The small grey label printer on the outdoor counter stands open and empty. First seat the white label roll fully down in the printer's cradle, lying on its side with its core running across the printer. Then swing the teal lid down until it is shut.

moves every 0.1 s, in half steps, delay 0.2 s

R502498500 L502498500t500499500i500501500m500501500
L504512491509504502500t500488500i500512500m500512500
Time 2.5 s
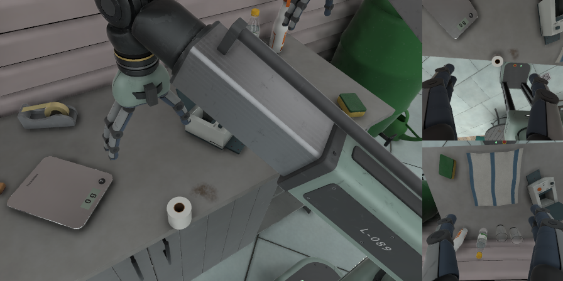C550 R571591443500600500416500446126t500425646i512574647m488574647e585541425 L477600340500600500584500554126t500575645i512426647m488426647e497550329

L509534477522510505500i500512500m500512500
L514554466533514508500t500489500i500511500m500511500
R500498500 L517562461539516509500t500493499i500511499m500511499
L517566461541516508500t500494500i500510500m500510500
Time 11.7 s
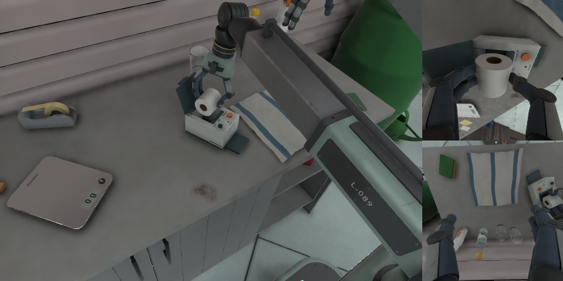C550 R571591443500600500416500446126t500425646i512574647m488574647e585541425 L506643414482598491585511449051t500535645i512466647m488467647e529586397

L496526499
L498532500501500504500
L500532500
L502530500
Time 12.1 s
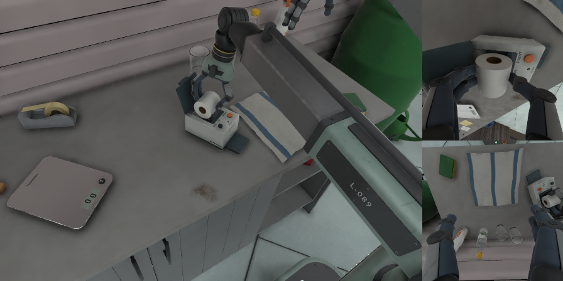C550 R571591443500600500416500446126t500425646i512574647m488574647e585541425 L505646414480598491585512449051t500535645i512466647m488467647e529588397

L500522500
L500512498
L500504498
hold
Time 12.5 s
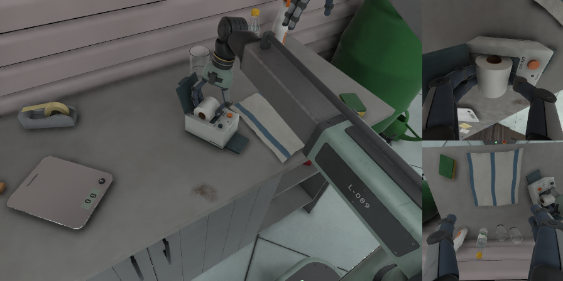C550 R571591443500600500416500446126t500425646i512574647m488574647e585541425 L505651414480598491585513449051t500535645i512466647m488467647e529593397

hold
hold
Lt500482496i500515497m500515497
Lt500494499i500505499m500505499
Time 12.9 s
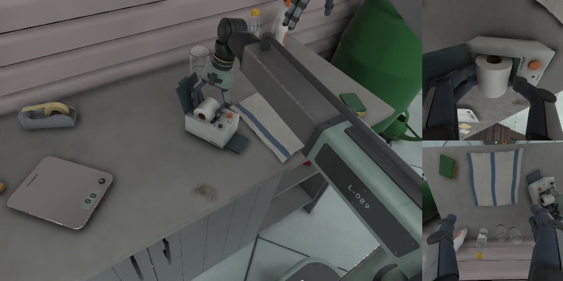C550 R571591443500600500416500446126t500425646i512574647m488574647e585541425 L505652414480598491585513449051t500535645i512466647m488467647e529593397

Lt500501500i500499500m500499500
Lt500503500i500497500m500497500
Lt500504500i500496500m500496500
Li500496500
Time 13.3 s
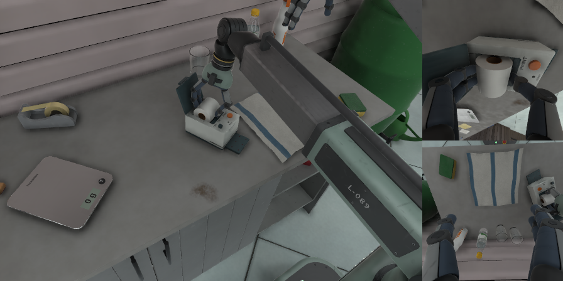C550 R571591443500600500416500446126t500425646i512574647m488574647e585541425 L505652414480598491585513449054t500536645i512465647m488466647e529593397

Lt500503500i500496500
Li500495500
Lt500502500i500495500
Lt500502500i500495500
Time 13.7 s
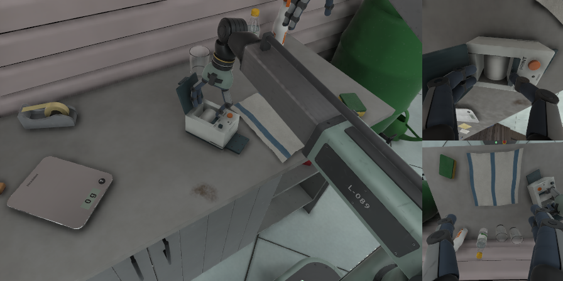C550 R571591443500600500416500446126t500425646i512574647m488574647e585541425 L505652414480598491585513449058t500539645i512464647m488463647e529593397

L500496500t500502500i500494500
L498480500503500497500
L498458499509502494500
L495436497514502490500t500499500i500495500
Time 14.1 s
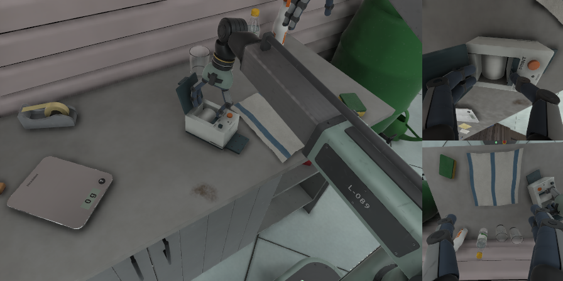C550 R571591443500600500416500446126t500425646i512574647m488574647e585541425 L505651414480598491585513449061t500540645i512462647m488463647e529593397

L495422497518502489500i500499500m500499500
L495420497518504489500i500503500
L496426499516504490500
L498450499511502493500m500499500
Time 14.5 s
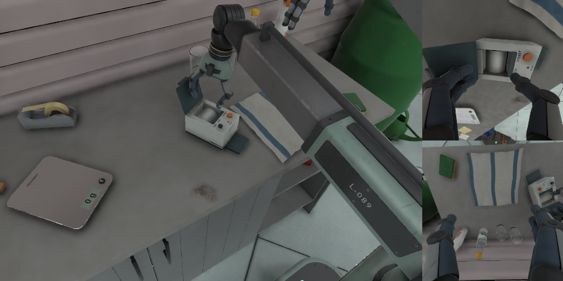C550 R571591443500600500416500446126t500425646i512574647m488574647e585541425 L504640414485599500585513449063t500540645i512458647m488463647e526585393

hold
hold
hold
hold
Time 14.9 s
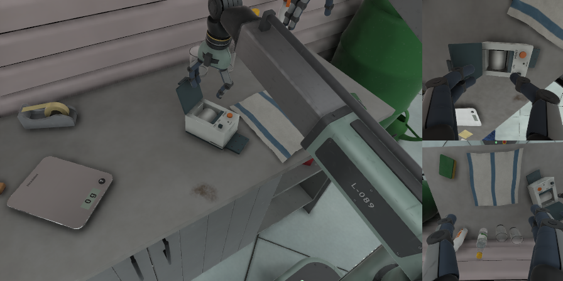C550 R571591443500600500416500446126t500425646i512574647m488574647e585541425 L504633414489599506585512449061t500540645i512461647m488462647e524576389

hold
L500500498
L499500496
hold
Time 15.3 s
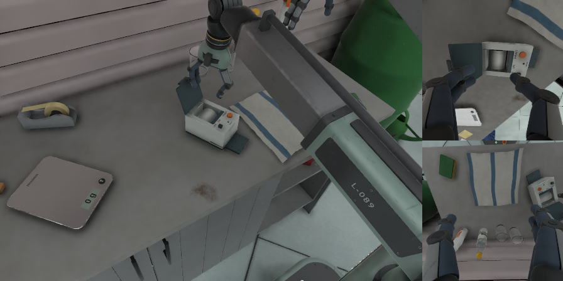C550 R571591443500600500416500446126t500425646i512574647m488574647e585541425 L504633414489599506585512449062t500540645i512461647m488462647e524576389

hold
hold
L480488511t500506500i500494500m500494500
L461480524t500514500i500486500m500485500
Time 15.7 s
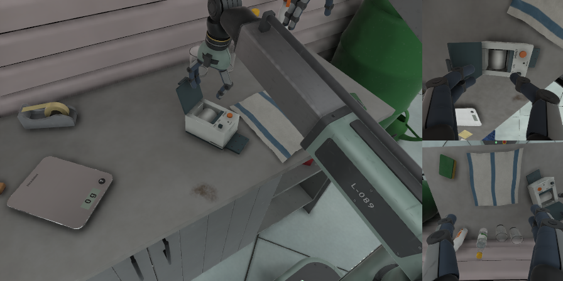C550 R571591443500600500416500446126t500425646i512574647m488574647e585541425 L504633413489599506585512449062t500540645i512461647m488462647e524577389

L446484532
L446498532t500509500
L457516525
L471526517
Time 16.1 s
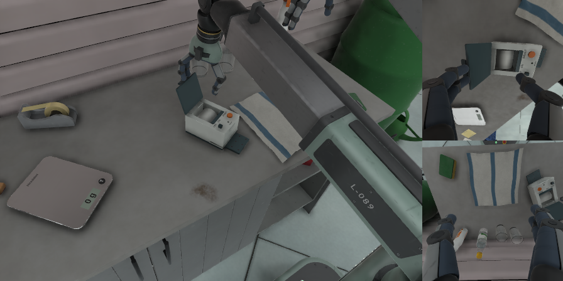C550 R571591443500600500416500446126t500425646i512574647m488574647e585541425 L497631418489599506585512449086t500552645i512449647m488449647e518575392

L485534508
L496534501
L509528494
L521516486500500498500
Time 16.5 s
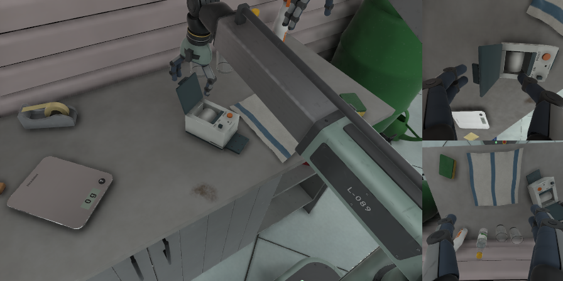C550 R571591443500600500416500446126t500425646i512574647m488574647e585541425 L492636421489599506585512449090t500554645i512447647m488447647e513578396

L533504482
L538496478499500496500
L543492475499500496500
L547490472497500495500
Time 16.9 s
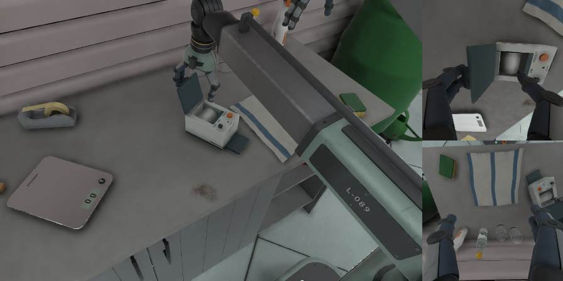C550 R571591443500600500416500446126t500425646i512574647m488574647e585541425 L496639418490599506585511449090t500554645i512447647m488447647e515582394

L554492468496500493500
L557496465494500493500
L561504464494500491500
L561512464494500491500
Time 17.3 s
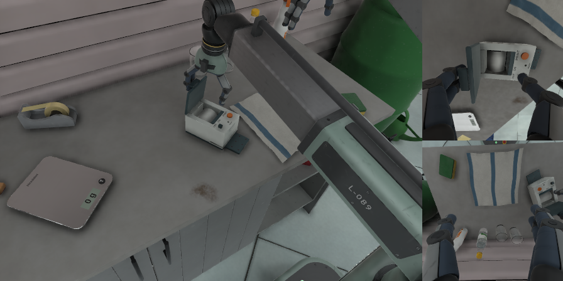C550 R571591443500600500416500446126t500425646i512574647m488574647e585541425 L505638413494600504585508448090t500554645i512447647m488447647e521581390

L558524467495500489500
L550536469493500489500
L537544476493500489500
L527548483496500491500
